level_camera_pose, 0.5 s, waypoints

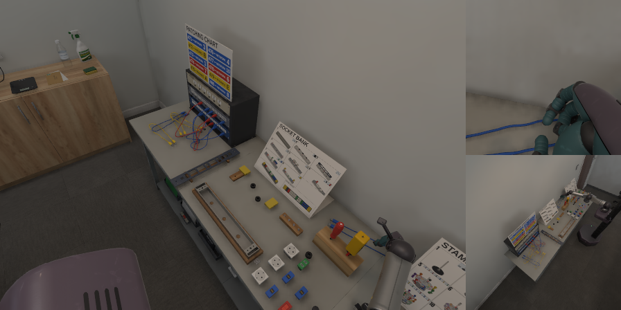R 637 980 493, -16 92 36, 91 0 41, 5, tips 17 32 106, 18 62 108, 7 43 75, -10 40 66, -22 39 60. Base. Camera 1842, 2 70 71, 100 -2 0
R659745373484592536591500541005t500500500i500500500m500500500r500500500l500500500 B500500500

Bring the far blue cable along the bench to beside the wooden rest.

R660767374484592536591500541005i500500501
